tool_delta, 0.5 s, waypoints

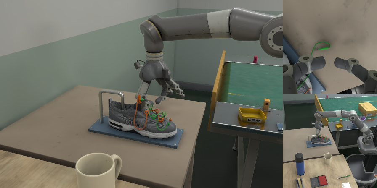R 53 404 897, 3 100 0, 76 -2 65, 17, tips 0 -21 158, 30 123 159, 0 19 160, -30 125 157. Camera 452, 0 37 93, 100 -1 0

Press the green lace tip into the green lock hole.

R494480501495495593501t500500500i500503497m500499500r500500500
